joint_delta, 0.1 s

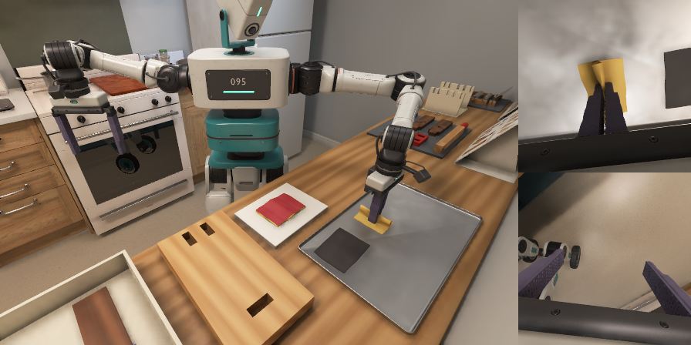R joints 15 104 1 120 110 -97 30, 316 -410 197, 0 0 -100, 0 -100 0, 128. L joints 85 77 -95 106 -94 81 -108, 409 410 18, 1 0 -100, 68 -74 0, 4. Torso joints 330. Base. Camera 1004 86 565, -84 -2 -55, -2 100 -1

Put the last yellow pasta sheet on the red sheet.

R496502504500501501500500 L498499498499498499501503 B500500500
